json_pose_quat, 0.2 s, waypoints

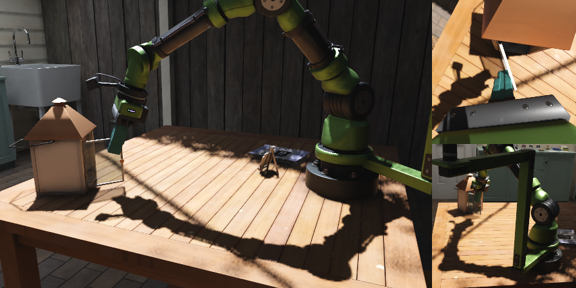R 512 -194 103, 33 -10 -94, -4 -99 10, 0. Camera 621 679 346, -37 -89 -26, -92 39 0
{"arm": {"position": [0.512, -0.194, 0.103], "rotation": [0.050, 0.985, -0.011, 0.167], "gripper": 0.000}}

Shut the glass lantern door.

{"arm": {"position": [0.515, -0.219, 0.102], "rotation": [0.044, 0.975, -0.024, 0.216]}}
